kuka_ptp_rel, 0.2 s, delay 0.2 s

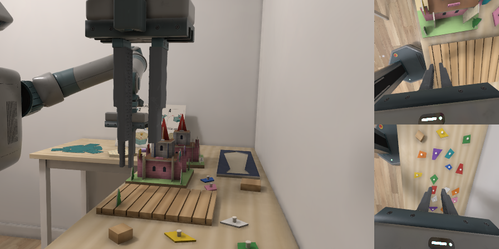R joints 139 57 -125 91 -65 98 -46, 561 -459 288, 0 0 -100, 96 -27 0, 30. L joints 117 26 -111 124 106 -70 -12, 464 83 109, 0 1 -100, 98 -21 0, 18. Torso joints 590. Base. Camera 600 -832 340, 6 99 -11, 100 -6 3

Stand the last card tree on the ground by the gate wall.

R: PTP_REL {A1 0.06, A2 -0.04, A3 0.02, A4 0.00, A5 0.04, A6 0.06, A7 0.04}
L: PTP_REL {A1 -0.42, A2 -5.26, A3 0.44, A4 -3.39, A5 0.68, A6 0.80, A7 1.68}
